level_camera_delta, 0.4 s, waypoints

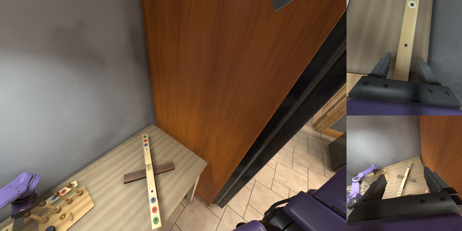R 171 -43 278, -61 61 50, 72 15 68, 94. L -733 719 118, -40 81 -43, -73 0 68, 65. Base. Camera 1565, 0 63 78, 100 0 0

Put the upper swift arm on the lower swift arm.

R500500500 L495525494 B500500500
